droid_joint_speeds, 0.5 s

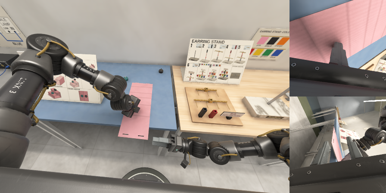R joints 50 44 -119 116 25 18 128, 310 -30 844, 6 100 0, 0 0 100, 44. L joints 95 17 -123 119 -46 -37 63, 500 81 837, 44 -24 -87, 76 -42 50, 0. Torso joints 709. Base. Camera 126 6 1401, 65 5 -76, 8 -100 0

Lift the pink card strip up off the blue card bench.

[0.00, 0.00, 0.00, 0.00, 0.00, 0.00, 0.00, 0.60, 0.04, -0.15, -0.05, 0.30, -0.23, -0.07, 0.48, 1.00, 0.000, 0.000, 0.000, 0.000]
